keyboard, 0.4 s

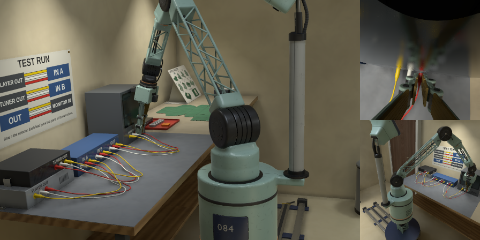R -241 573 2295, -25 97 8, 33 0 94, 10. Base. Camera 1434, -1 23 97, 100 5 0

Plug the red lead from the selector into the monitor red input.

> d1 x10
